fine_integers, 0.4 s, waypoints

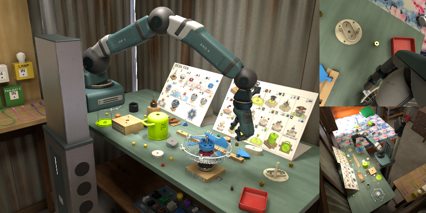R 361 -509 144, 16 59 -79, -23 -76 -61, 24, tips 19 6 124, 20 50 123, 5 40 64. Base. Camera -470 -1103 615, 58 74 -33, 79 -62 0
36136,-50900,14448,-24614,3598,-1078,2389,1926,611,12448,2038,4960,12329,549,4040,6412,0,0,0

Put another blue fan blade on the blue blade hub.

29933,-50694,16175,-21433,13819,-4362,2371,1892,581,12424,2037,4913,12289,553,3978,6404,1,-1,0
